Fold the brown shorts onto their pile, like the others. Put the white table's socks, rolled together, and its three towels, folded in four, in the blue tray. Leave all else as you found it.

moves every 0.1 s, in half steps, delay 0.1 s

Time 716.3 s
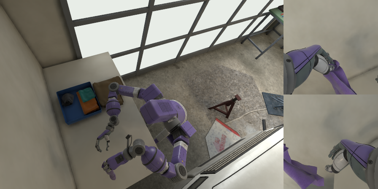C560 R474798300525505403403501475029t515525625i521569625m504569625r487569622e486804426 L485749273463590479577543547000t517456622i522442625m504444624r487447622e584745261

R483502498486482493500t500498500i500501500m500501500r500502500e511530501 L488466519496500503500
R484502496487482494500e509528495 L487468518496500503500
R482502496486482493500i500502500m500502500r500502500e508526493 L486466520
R482504496486482493500e505522489 L487466518498500504500
R484504496486480493500t500499500i500502500r500502500e502514487 L486466520498500504500
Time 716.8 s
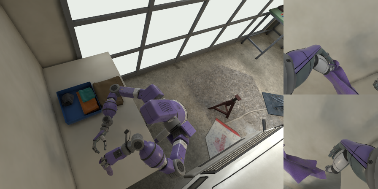C560 R470798299539493408408503460033t515523625i521571625m504571625r487571622e488810425 L482741277461589477577545546000t517456622i522442625m504444624r487447622e581741266

R484502496487480494500m500501500e496506485 L486468520498500504500e479492521
R484502496487482494500t500498500i500502500m500501500e493498483 L487466518498500504500e472498520
R483502494486482493500i500501500m500501500r500501500e493496479 L487468518498500504500
R483500494486482493500t500498500i500501500m500502500r500502500e492496476 L487466518
R485502495487482494500i500501500 L487468518496500503500
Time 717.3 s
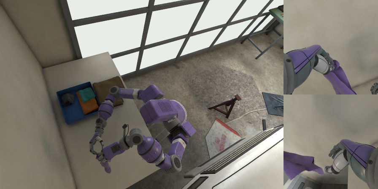C560 R466798298555478420418502443037t515521625i521573626m504573625r487574622e486811420 L478732283459588476575548545000t517456622i522442625m504444624r487447622e574738273

R485502495487482494500t500498500 L487468518496500503500
R488502496489486495500t500499500 L490474515498500504500
R493502496494490495500 L494484508e488498510
R496502498 L498492504e489504504
hold
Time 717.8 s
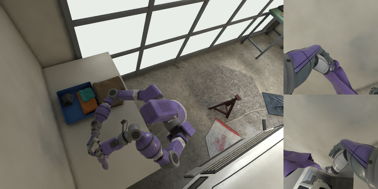C560 R464798298562469428425500434039t515520625i521574626m504574625r487575622e485811414 L476726286457587475574550545000t517456622i522442625m504444624r487447622e572736277

hold
hold
hold
hold
hold
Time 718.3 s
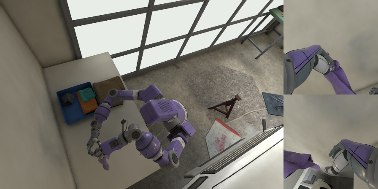C560 R464798298562469428425501434039t515520625i521574626m504574625r487575622e485811414 L476726286457587474574550545000t517456622i522442625m504444624r487447622e571736277

hold
hold
hold
hold
hold
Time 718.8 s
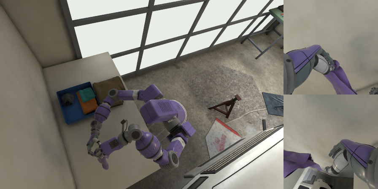C560 R464798298562469428425501434039t515520625i521574626m504574625r487575622e485811414 L476726286457587474574550545000t517456622i522442625m504444624r487447622e571736277

hold
hold
hold
hold
R509496491
R518492482
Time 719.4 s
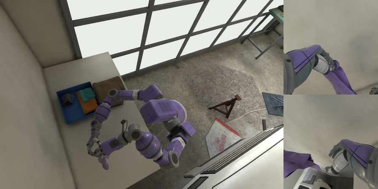C560 R464798298562469428425501434039t515520625i521574626m504574625r487575622e485811414 L476726286457587474574550545000t517456622i522442625m504444624r487447622e571736277

R527488473499500502500
R530486466
R534484463
R534482463
R533482465
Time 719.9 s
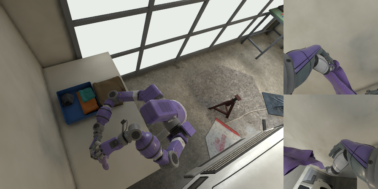C560 R471795290562469428424500434039t515520625i521574626m504574625r487575622e485812409 L476726286457587474574550545000t517456622i522442625m504444624r487447622e571736277

R534482463
R532480462
R528480465
R522484473
R515490483500502500500
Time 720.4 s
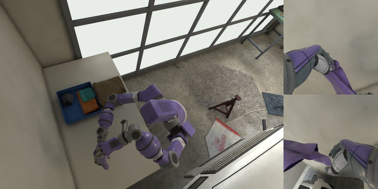C560 R479790281563469428425500434039t515520625i521574626m504574625r487575622e485813403 L476726286457587474574550545000t517456622i522442625m504444624r487447622e571736277

R509494491
hold
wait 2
Rt500502500i500498500m500498500r500498500
Rt500505499i500497499m500499500r500494500
Rt501513498i500493499m500497500
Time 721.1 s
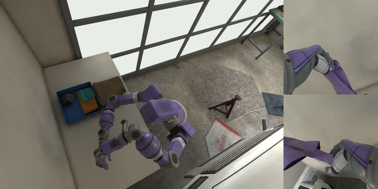C560 R481789279562469428424500435037t515521625i521573625m504573625r487574622e485813401 L476726286457587474574550545000t517456622i522442625m504444624r487447622e571736277

R499498502t500504500i500496500m500496500
Rt500502500i500497500m500495500r500495500
R497498501500498500500t499501501i500495501m500493500r500494500
R498498499i500496500m500495500r500494500
Rt500503500i500495500m500495500r500494500
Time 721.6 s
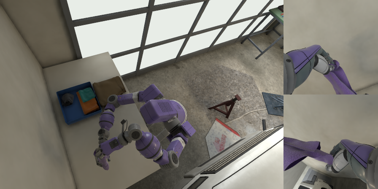C560 R481788279563469428425500434022t515528624i521565626m504566625r487564622e485812401 L476726286457587474574550545000t517456622i522442625m504444624r487447622e571736277

R499498502t500504500i500494500m500495500r500494500
R499496502t500504500m500495500r500494500
Rt500504500i500495500m500495500r500494500
Rt500504500i500494500m500495500r500494500
Rt500504500i500494500m500495500r500495500
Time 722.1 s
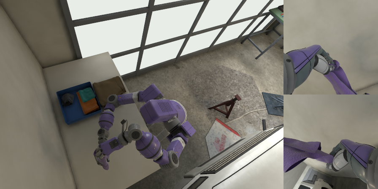C560 R481788279563469428425500434010t515533624i521558626m504559625r487556622e485812401 L476726286457587474574550545000t517456622i522442625m504444624r487447622e571736277

Rt500504500i500494500m500495500
Rt500505500i500495500m500495500r500498499
Rt500505500i500493498m500495500r500495499
Rt500505500m500495500r500496500
Rt500506499i500497499
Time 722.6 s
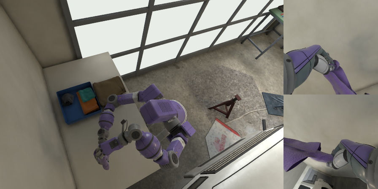C560 R481788279563469428425500434000t515538625i521551626m504551626r487550621e485812401 L476726286457587474574550545000t517456622i522442625m504444624r487447622e571736277

Rt502515495i499492497m500497498
Rt503525490i498487494m501494496
Rt504530486i497483492m501492495
Rt503529487
Ri495485493
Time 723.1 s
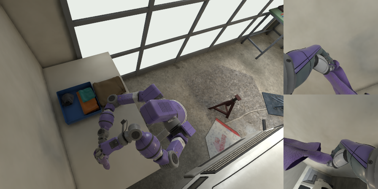C560 R481788279563469428425500434000t515539625i524547625m504548625r487547622e485812401 L476726286457587474574550545000t517456622i522442625m504444624r487447622e571736277

hold
hold
hold
Rm501493497
hold
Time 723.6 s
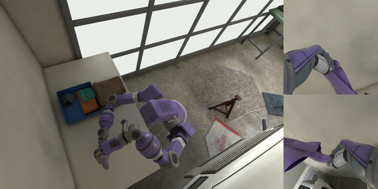C560 R481788279563469428425500434000t514540625i522549625m504548625r487547622e485812401 L476726286457587474574550545000t517456622i522442625m504444624r487447622e571736277

hold
hold
hold
R493494496501504503500 L502500496
R488488492503510508500 L503500490502502501500
R485482490504514511500 L505500485
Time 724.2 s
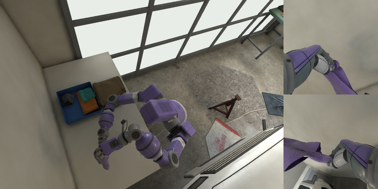C560 R480787279562470427423499436000t514540625i522548625m504548625r487547622e485812400 L476726285457587474574550545000t517456622i522442625m504444624r487447622e571737276

R484482488505514513500 L509502482503502499500
R481482488506514514500 L511502483504500500500
R479482488508516515500 L509502482504500500500
R478480489510518516500 L509502482504502500500
R480478490510518516500 L509502482
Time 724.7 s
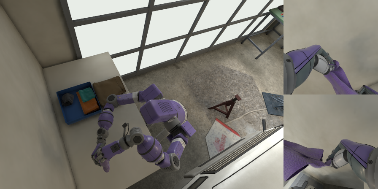C560 R474783275554482418416492446000t514540625i522548625m504548625r487547622e483807399 L478726281457587478575549545000t517456622i522442625m504444624r487447622e574738273

R479478492509518518500 L512504481504502502500
R478478491511518519500 L510506480504502500500
R478478491513518520500 L511508478504502500500
R477478493514518518500 L510508480504502500500
R478478496515518519500 L512508481504502500500
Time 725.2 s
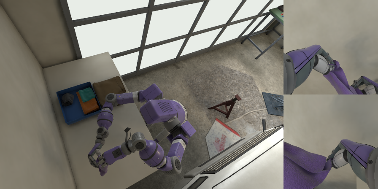C560 R469778273543497410411483458000t514540625i522548625m504548625r487547622e481800398 L481728277456588481575547545000t517456622i522442625m504444624r487447622e576741269

R479476497516518521500 L512508481504502500500
R480478499519518520500 L509510482504502500500
R479478501519518520500 L508512484504502500500
R480476504519518520500 L510512485506504501500e517508484
R482478505522516520500 L509512487
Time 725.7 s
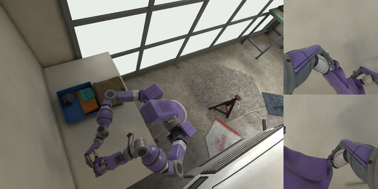C560 R463773272527517405409472469000t514540625i522548625m504548625r487547622e479787398 L483730272455588486576546546000t517456622i522442625m504444624r487447622e579744265

R483478507523516520500 L507512486504502500500
R484478510525516521500e504428504 L505514489506502501500
R487480513525514521500e509428504 L504514491506502501500
R488480514526514520500 L505514494506502501500
R489482517527512518500 L504516493511504501500
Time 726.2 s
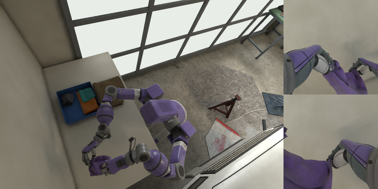C560 R458768274509539408411461475000t514540625i522549625m504548625r487547622e480770398 L485733269454589491577544546000t517456622i522442625m504444624r487447622e582747262

R493478519527512518500 L503516495515506501500
R494480521529512519500 L503522495518506500500
R496482522530510517500 L502522496519506503500
R496482527530508517500e519444503 L503524495519506503500
R497482530530508517500 L503528495520506501500
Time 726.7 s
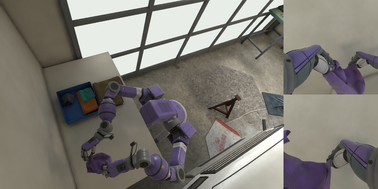C560 R455765280491560421416453474000t514541624i522549625m504548625r487547622e483756399 L486738268453588505579539548000t517456622i522442625m504444624r487447622e584752258

R501482530530508515500e515462505 L504528496518504500500
R501486530531508513500e510480503 L504532497518504500500
R502484532531506513500e507486504 L504530497517506502500
R504484533530506512500e505488503 L504532497517506502500
R507484535530506512500e505490503 L504532497517504502500
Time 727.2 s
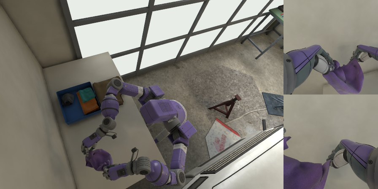C560 R454761288477577441420450466000t513541624i522549625m504548625r487547622e487748401 L487746268453586521580531550000t517456622i522442625m504444624r487447622e587759254

R507486535528504511500e504494502 L504532497515504501500
R507486535529504510500e502496501 L504534497515504501500
R509484536529504510500e502496501 L503532499515504501500
R510488534528502507500e501498498 L503532499515504501500
R510490534528502507500e501500498 L503534499513506500500
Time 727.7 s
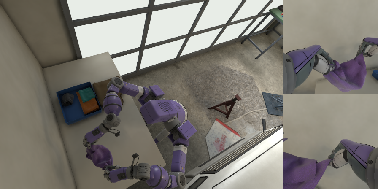C560 R456757299467587463424452457000t513542624i522549625m504548625r487547622e488746401 L487754268453581535582525551000t517456622i522443625m504444624r487447622e590766251

R508486533525502508500e500500496 L503530499513504502500
R511488532524502505500e500500496 L503530499513504500500
R512488530522502504500e503494499 L503526499511504501500
R510488529521502503500e503494499 L503526499511504501500
R511488528520500505500e500500496 L502524501511502501500
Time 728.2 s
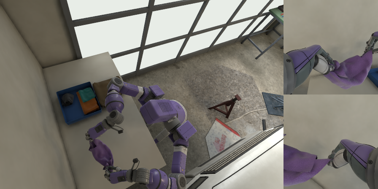C560 R458754308461591483426458448000t513542624i522549625m504548625r487547622e488746401 L488762268454576546584520551000t517456622i522443625m504444624r487447622e593772249

R509492522516500504500 L502522501509502500500
R505494513511500501500
L501504498
hold
hold
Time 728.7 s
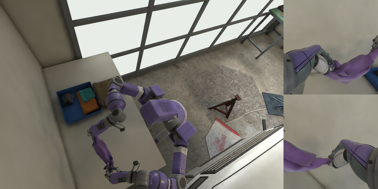C560 R460752313459591494427463443000t513542624i522549625m504548625r487547622e488745401 L489766268455573551585517551000t517456622i522443625m504444624r487447622e595776248

R500500500
hold
hold
hold
hold
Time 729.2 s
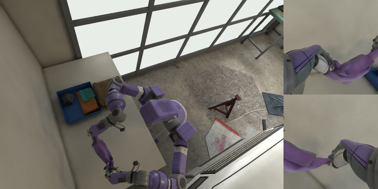C560 R460752313459591494427463443000t513542624i522549625m504548625r487547622e488745401 L489766268455573551585517551000t517456622i522443625m504444624r487447622e595776248

hold
hold
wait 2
L499504502504500502500t501483493
L498508504505500503500t499493497i498508497m500501500r500497500
L498514504508502502500t498506501i499500499m500497501r500493500
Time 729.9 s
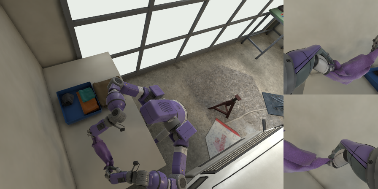C560 R460752313459591494427463443000t513542624i522549625m504548625r487547622e488745401 L488766269454572552584517551000t517456622i522442625m504444624r487447622e595777248

L498520504510502503500t498510502i499498500m500497501
L498526504512502504500t499517502i500491500m500491501r500491500
L500530504512502504500t499508502i500496501m500497501r500497500
L500534504513502504500t500508500i500493500m500494500r500493500
L503540504515502505500t500502500i500498500m500498500r500497500e520528496
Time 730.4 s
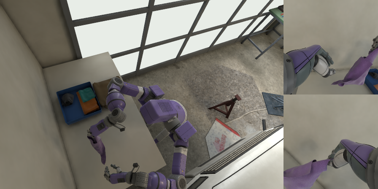C560 R460752313459591494427463443000t513542624i522549625m504548625r487547622e488745401 L488772270453566559585515551018t515470625i521437625m504437626r487437622e597783247

L504548502520502505500t500507500i500493500m500493500r500492500e524534496
L504554502523502507500t500502500i500498500m500498500r500498500e523540498
L505560503525504508500t500506500i500494500m500494500r500494500
L505558503525504508500t500507500i500493500m500493500r500493500
L508560502524504510500t500507500i500493500m500493500
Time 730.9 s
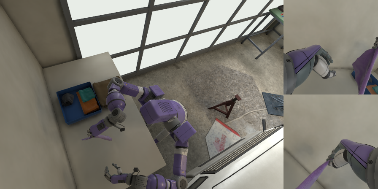C560 R460752313459591493427463443000t513542624i522549625m504548625r487547622e488745401 L489783271451552570585511551030t515476625i521431625m504431625r487430622e602791247

L507558504522502513500
L509560504522502513500
L510556503522502513500
L508544502518502509500
L504530500513502506500
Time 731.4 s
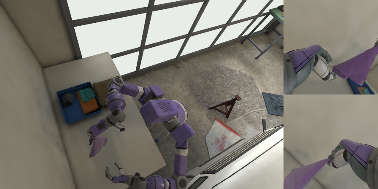C560 R460752313459591493427463443000t513542624i522549625m504548625r487547622e488745401 L491798272449532580585509551044t515482625i521424625m504424625r487424622e609805249

L502514501
hold
hold
hold
hold
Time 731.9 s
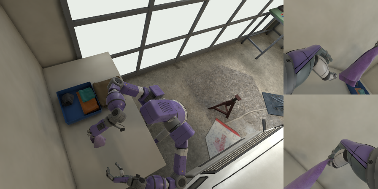C560 R460752313459591494427463443000t513542624i522549625m504548625r487547622e488745401 L492802272449526582586509551044t515482625i521424625m504424625r487424622e610810251

hold
hold
hold
hold
hold
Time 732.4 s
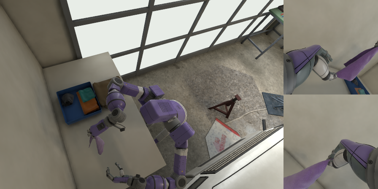C560 R460752313459591494427463443000t513542624i522549625m504548625r487547622e488745401 L491802273449526582586509551044t515482625i521424625m504424625r487424622e610810251

hold
hold
hold
hold
hold
